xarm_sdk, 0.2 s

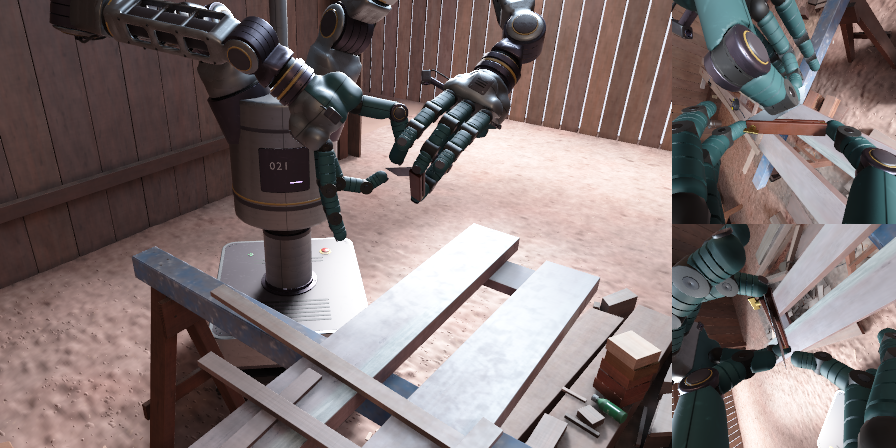R 749 209 997, 11 74 -66, 19 -67 -72, 22, tips 0 -27 208, 37 155 214, 0 23 211, -37 155 214. L 786 259 1001, 43 -64 -64, -72 19 -67, 133, tips 0 86 232, 37 -124 232, 0 -75 235, -37 -125 232. Camera 1734 4 1393, -89 9 -45, 10 100 0
right.set_servo_cartesian([749.2, 208.9, 996.8, -132.8, -12.3, 2.4])
right.set_gripper_position(92)
right.move_thumb(0.0, -27.2, 207.9)
right.move_index(36.8, 154.6, 214.3)
right.move_middle(0.0, 22.9, 210.8)
right.move_ring(-36.8, 154.6, 214.3)
left.set_servo_cartesian([785.7, 259.2, 1000.8, -133.7, -22.1, -126.1])
left.set_gripper_position(560)
left.move_thumb(0.0, 86.1, 231.7)
left.move_index(36.8, -124.0, 231.7)
left.move_middle(0.0, -75.1, 234.6)
left.move_ring(-36.8, -125.0, 231.9)

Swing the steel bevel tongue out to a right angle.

right.set_servo_cartesian([753.5, 217.9, 990.8, -134.7, -19.1, 9.0])
right.set_gripper_position(89)
right.move_thumb(0.0, -26.5, 207.7)
right.move_index(36.9, 163.6, 207.3)
right.move_middle(0.0, 23.2, 210.8)
right.move_ring(-36.9, 163.6, 207.3)
left.set_servo_cartesian([785.8, 259.2, 1001.1, -133.6, -22.1, -126.1])
left.set_gripper_position(498)
left.move_thumb(0.0, 55.2, 231.0)
left.move_middle(0.0, -27.8, 228.0)
left.move_ring(-36.9, -124.7, 232.1)
